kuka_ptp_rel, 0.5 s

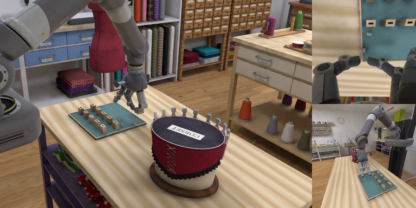R joints -1 54 16 86 -33 50 -67, 664 134 861, -1 0 -100, 17 98 0, 15, tips 0 -20 158, 30 119 162, 0 18 160, -30 120 161. Torso joints 820. Base. Camera -201 -898 1520, 63 65 -42, 73 -68 4

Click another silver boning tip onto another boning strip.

PTP_REL {A1 -0.78, A2 3.84, A3 -0.95, A4 -1.58, A5 0.10, A6 -2.70, A7 2.04}
SET_index({index_x 0.0, index_y 0.0, index_z -0.1})
